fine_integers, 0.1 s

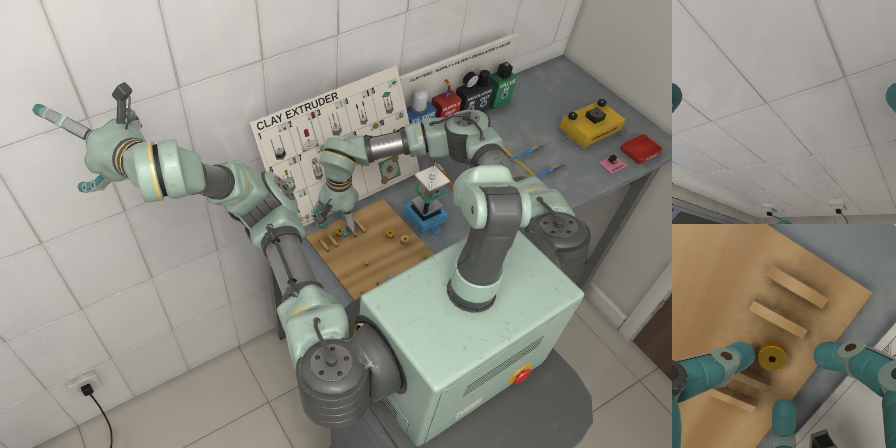R 538 -116 40, 0 0 -100, 100 0 0, 48, tips 0 -32 147, 27 16 146, -27 16 147. L 572 356 542, 91 24 -35, 25 -97 -2, 142, tips 0 82 147, 71 -41 147, -71 -41 147. Base. Camera -254 419 1236, 52 -35 -78, -54 -84 1
53768,-11578,4027,22226,22184,33,4754,0,-3177,14692,2747,1616,14642,-2742,1584,14711,57178,35645,54202,-24384,-2933,-16903,14210,0,8201,14657,7112,-4100,14653,-7109,-4104,14653,0,0,0

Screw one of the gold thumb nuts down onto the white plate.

53810,-11549,3181,22216,22183,45,4761,0,-3188,14691,2788,1599,14716,-2761,1583,14705,57161,35605,54222,-24384,-2929,-16902,14210,0,8202,14656,7113,-4100,14652,-7110,-4105,14652,0,16,0
